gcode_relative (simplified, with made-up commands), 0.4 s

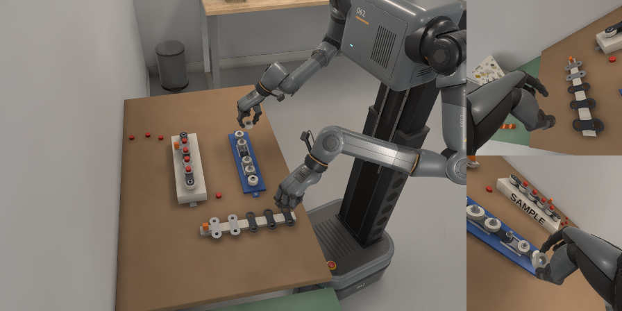R 404 -256 89, -1 -1 -100, 97 -25 -1, 16, tips 16 24 123, 26 70 125, 6 44 67, -13 41 58. L 502 200 155, 0 0 -100, -99 -17 0, 27, tips 17 -16 123, 26 -76 125, 6 -44 74, -13 -40 66. Base. Camera 942 764 1012, -30 -66 -69, -90 43 -2

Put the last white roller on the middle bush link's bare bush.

T1 G91 G1 X44.3 Y55.3 Z-1.7 A-0.3 B-0.3 C-4.7 S1.7
T1 M100 (thumb) 0.4 1.1 0.2
T1 M100 (middle) 0.0 0.0 -1.4
